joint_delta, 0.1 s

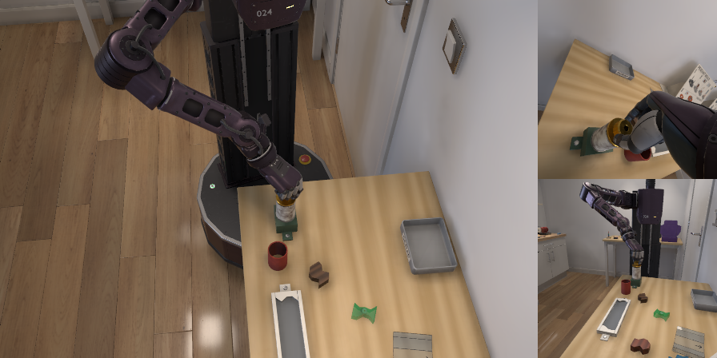R joints 99 44 -133 113 43 -26 58, 470 -104 126, -1 -1 -100, 74 67 -1, 11, tips 14 23 104, 12 58 105, 6 36 56, -8 34 50, -17 33 45. Torso joints 733. Base. Camera 1114 -356 1146, -55 18 -81, 33 94 -1

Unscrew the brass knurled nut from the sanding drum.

R506499493482558541414501t500498500i500502500m500500501r500500501l500500501 B500500500
